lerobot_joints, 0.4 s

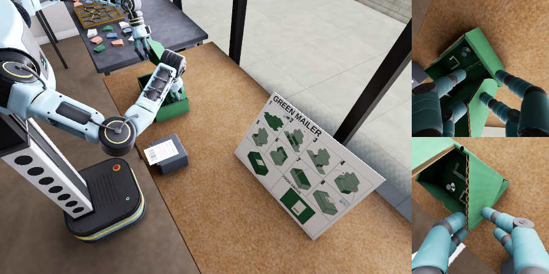R joints 52 45 -53 97 82 -83 99, 497 -142 950, 2 41 -91, 54 -77 -33, 1, tips 21 -9 132, 19 8 129, -19 28 131, -19 -28 131. L joints 82 50 -92 93 -77 65 92, 505 149 950, 0 -42 -91, 59 74 -33, 41, tips 18 28 131, 19 -28 131, -19 -9 130, -19 6 128. Torso joints 739. Base. Camera 271 -880 1629, 28 54 -79, 88 -47 -1
{"right_j1.pos": 51.9, "right_j2.pos": 44.7, "right_j3.pos": -53.3, "right_j4.pos": 97.1, "right_j5.pos": 81.7, "right_j6.pos": -82.9, "right_j7.pos": 99.3, "right_grip.pos": 1, "right_thumb_x.pos": 20.7, "right_thumb_y.pos": -9.0, "right_thumb_z.pos": 132.2, "right_index_x.pos": 18.6, "right_index_y.pos": 8.2, "right_index_z.pos": 128.8, "right_middle_x.pos": -18.6, "right_middle_y.pos": 27.9, "right_middle_z.pos": 131.2, "right_ring_x.pos": -18.6, "right_ring_y.pos": -28.1, "right_ring_z.pos": 131.3, "left_j1.pos": 81.6, "left_j2.pos": 50.1, "left_j3.pos": -92.1, "left_j4.pos": 93.4, "left_j5.pos": -76.9, "left_j6.pos": 65.3, "left_j7.pos": 92.2, "left_grip.pos": 36, "left_thumb_x.pos": 18.5, "left_thumb_y.pos": 28.4, "left_thumb_z.pos": 131.0, "left_index_x.pos": 18.6, "left_index_y.pos": -28.3, "left_index_z.pos": 131.2, "left_middle_x.pos": -18.6, "left_middle_y.pos": -9.0, "left_middle_z.pos": 129.9, "left_ring_x.pos": -18.6, "left_ring_y.pos": 5.7, "left_ring_z.pos": 128.0, "t1.pos": 738.9, "forward.pos": 0.0, "left.pos": 0.0, "turn_left.pos": 0.0}

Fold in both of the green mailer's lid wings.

{"right_j1.pos": 40.8, "right_j2.pos": 50.6, "right_j3.pos": -51.1, "right_j4.pos": 112.6, "right_j5.pos": 69.4, "right_j6.pos": -65.6, "right_j7.pos": 123.3, "right_grip.pos": 0, "right_thumb_x.pos": 16.1, "right_thumb_y.pos": 3.1, "right_thumb_z.pos": 124.4, "right_index_x.pos": 18.6, "right_index_y.pos": 3.1, "right_index_z.pos": 127.2, "right_middle_x.pos": -18.6, "right_middle_y.pos": 28.3, "right_middle_z.pos": 131.1, "right_ring_x.pos": -18.6, "right_ring_y.pos": -28.1, "right_ring_z.pos": 131.2, "left_j1.pos": 77.7, "left_j2.pos": 57.6, "left_j3.pos": -94.3, "left_j4.pos": 109.1, "left_j5.pos": -92.0, "left_j6.pos": 45.7, "left_j7.pos": 119.4, "left_grip.pos": 37, "left_thumb_x.pos": 18.4, "left_thumb_y.pos": 28.8, "left_thumb_z.pos": 130.9, "left_index_x.pos": 18.6, "left_index_y.pos": -28.9, "left_index_z.pos": 131.3, "left_middle_x.pos": -18.6, "left_middle_y.pos": 3.8, "left_middle_z.pos": 123.5, "left_ring_x.pos": -18.6, "left_ring_y.pos": -3.3, "left_ring_z.pos": 124.0, "t1.pos": 738.8, "forward.pos": -0.1, "left.pos": 0.0, "turn_left.pos": 0.0}
